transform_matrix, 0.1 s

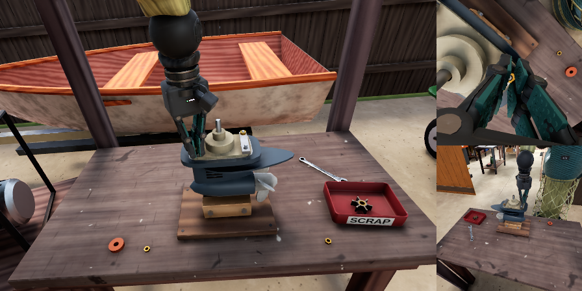R 656 -169 255, 0 0 -100, -59 81 0, 7. Base. Camera 236 -330 553, 80 20 -56, 20 -98 -7
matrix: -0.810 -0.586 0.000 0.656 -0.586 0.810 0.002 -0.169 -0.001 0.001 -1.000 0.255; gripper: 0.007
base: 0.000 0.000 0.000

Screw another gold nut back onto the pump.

matrix: -0.810 -0.586 0.000 0.657 -0.586 0.810 0.002 -0.168 -0.001 0.001 -1.000 0.254; gripper: 0.019
